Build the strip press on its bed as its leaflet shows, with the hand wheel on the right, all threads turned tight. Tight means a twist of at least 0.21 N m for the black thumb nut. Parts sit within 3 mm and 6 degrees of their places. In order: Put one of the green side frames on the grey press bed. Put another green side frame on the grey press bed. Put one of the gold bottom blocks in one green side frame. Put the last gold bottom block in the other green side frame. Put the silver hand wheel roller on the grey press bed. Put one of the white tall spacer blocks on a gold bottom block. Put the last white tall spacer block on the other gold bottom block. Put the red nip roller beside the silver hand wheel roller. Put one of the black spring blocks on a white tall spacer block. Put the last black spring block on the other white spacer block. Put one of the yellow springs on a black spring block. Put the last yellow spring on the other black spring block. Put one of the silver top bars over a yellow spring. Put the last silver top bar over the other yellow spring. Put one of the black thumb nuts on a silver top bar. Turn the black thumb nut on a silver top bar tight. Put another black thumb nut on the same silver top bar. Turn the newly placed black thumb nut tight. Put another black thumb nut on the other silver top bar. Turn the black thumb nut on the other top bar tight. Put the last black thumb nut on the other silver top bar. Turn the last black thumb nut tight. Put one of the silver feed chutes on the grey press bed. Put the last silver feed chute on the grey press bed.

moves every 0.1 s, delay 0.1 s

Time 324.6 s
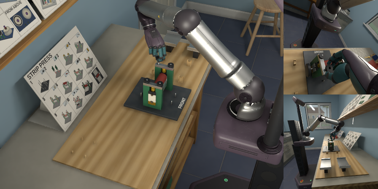C541 R520756614502600498542498409021t515529624i524566625m506564625r490542558l478540553e543682565

Rt501507498
hold
Rt501506498i499497500l501500501
R501499499501500501500r500500501
R501501499502500502500t501507499i499496500
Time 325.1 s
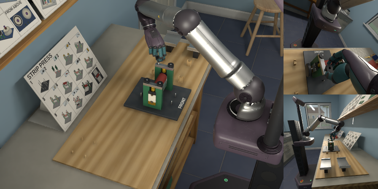C541 R520756615502600498542498409021t515529624i524566626m506564625r490542558l479540553e543682565

R501502498502500503500r500501500
R501505499502500502500i500496499l500501499
R501506499t500506499r500500499
R501507500t500504499i500497499m500498499r500499500l501500500
R501506500r500499501l501499501
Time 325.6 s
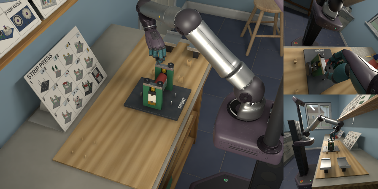C541 R519758614499600501542501409021t515529625i524566626m506563625r490542558l478541553e544681564

R501504499t500504499i499498499r500499502l501499502
Rt500503499m500499500r500500502
Rr500500502l500500502
Rt501506499m500498500
Rm500498499
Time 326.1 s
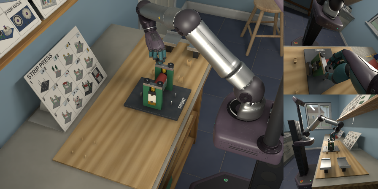C541 R519760614500600501542501409021t515528625i524566625m506564625r490541561l479540555e543681564

R501500500t501507499i500497500m500497499r500500499l500500499
R501502500r500500498
R501505501499504500500t500505498m500498499
R501504500499523500500t500504499
R502502500500544501500
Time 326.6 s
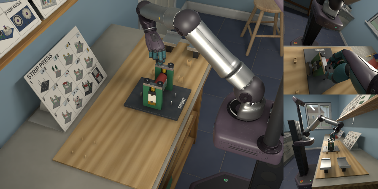C541 R519761614500600500536500407021t515529624i524566626m506563625r490541560l478540554e543682565

R502500500500561501500r500500501
R502499500500563501500t501503499i499498499
R501499500499546500500t501501500i500500499m500499500r500500501
R501499500499525500500t501499500i500502500m500501500r500500499
Rt501497500i500504500m500503500r500500499
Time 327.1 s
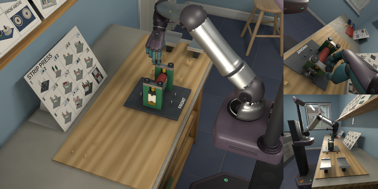C541 R519761614500600500464500407022t513528625i524565625m506564625r490541560l478540554e548676564

Rt501495500i500506501m500506500
Rt501484500i500515500m500516500r500500502l500500502
Rt501487500i500512500l501499503
hold
Rt501498500m500503500r500500502l501499503
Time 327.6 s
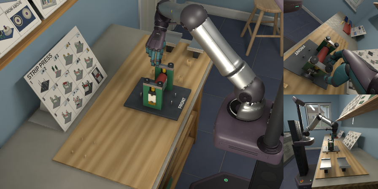C541 R520761614500600500462500407052t515513625i524580626m506580625r490541562l479539557e548676564

Rr500500502l500500502
R501500498r500500502l500500502
R499501493r500500502
R498502487
R501501483r500499501
R504500481r500499501
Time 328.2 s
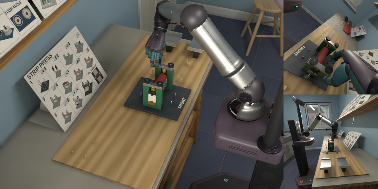C541 R519762612500600500462500407052t515513625i524581626m506580625r490541565l479539559e548675561

R506500482
R503500482
R498500484t500505500
R493499486t500508499
R488499490t498510499
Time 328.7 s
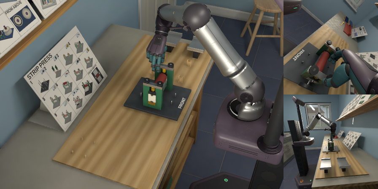C541 R520762605500600500462500407059t517507625i524581626m506580625r490540566l479539559e550672557

R484499495t496511499
R484500502t494507499
R485500508t491504500
R490500513t490499500
R497501516t492494501
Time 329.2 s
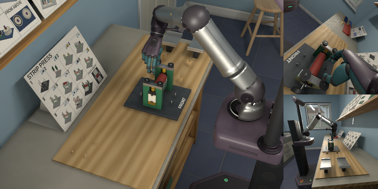C541 R514762604500600500462500407043t516523623i524581626m506580625r490540566l479539559e548674557

R504500516t495491501
R510500514t498490501
R514500510t502489501
R517500505t504491500
R518500499t506493500
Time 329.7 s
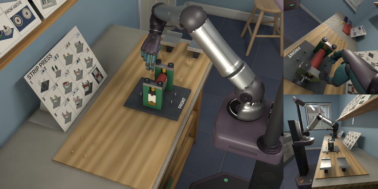C541 R515762609499600500463500407052t507514624i524581626m506580625r490540566l479539559e548675560

R516500493t508496500
R511500488t509500501
R505499485t509504501
R499499485t507507501
R494500486t504509500
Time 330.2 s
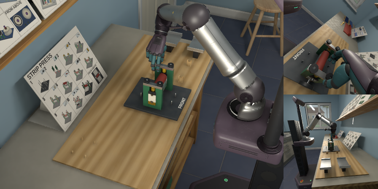C541 R520762607499600500463500407061t515504624i524581626m506580625r490540566l479539559e550673558

R489500491t501510500
R485500496t498510500
R484500502t495510500
R485500507t493507500
R489500513t487502500
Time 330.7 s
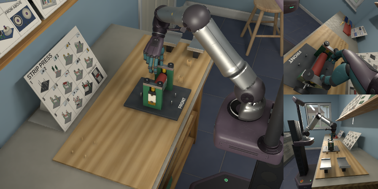C541 R516762603500600500462500408050t527516624i524581626m506580625r490540566l479539559e549673556

R495501517t486496500
R503501518t487490500
R510501515t491487500
R515501510t497486500
R517500505t501488501
